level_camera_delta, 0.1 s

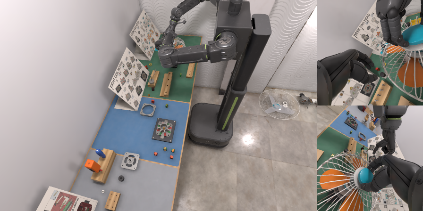R 19 884 1254, -1 100 1, -63 0 -78, 40, tips 13 12 105, 20 64 105, 6 63 105, -8 35 47, -18 35 43. L -67 897 1161, -8 100 1, 75 7 -66, 22, tips 12 -21 105, 20 -56 106, 6 -56 105, -9 -34 55, -18 -33 50. Base. Camera 1127, -8 82 57, 100 9 0

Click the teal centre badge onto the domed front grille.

R500498500500500500485t500519497i499490498m500491497r500500500l500500500 L500500500t500500500i500500500m500500500r500500500l500500500
